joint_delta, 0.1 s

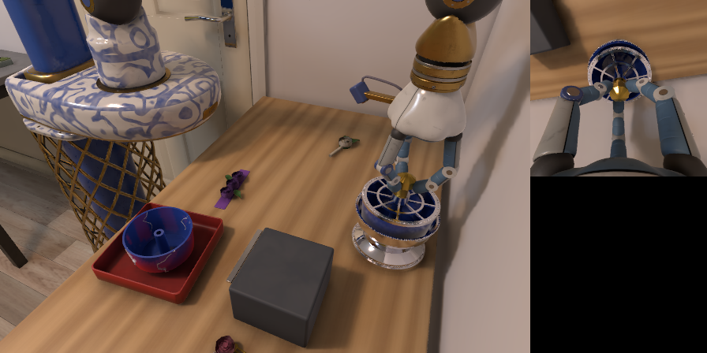R joints 12 56 5 60 -5 65 -57, 657 -98 943, -1 0 -100, 65 76 0, 22, tips 0 -18 146, 17 10 146, -16 9 145. Torso joints 582. Base. Camera 643 -525 1256, -35 70 -62, 90 43 -3

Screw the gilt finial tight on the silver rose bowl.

R498505495498504497520485t500514493i481489489m516491491 B500500500
